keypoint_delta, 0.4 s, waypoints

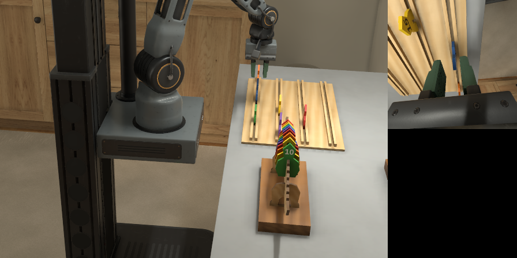R 225 762 1888, 0 100 -1, -100 0 6, 26. Base. Camera 888, 1 46 89, 100 -2 0

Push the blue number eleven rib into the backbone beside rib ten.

R500504520500501501500501506 B500500500
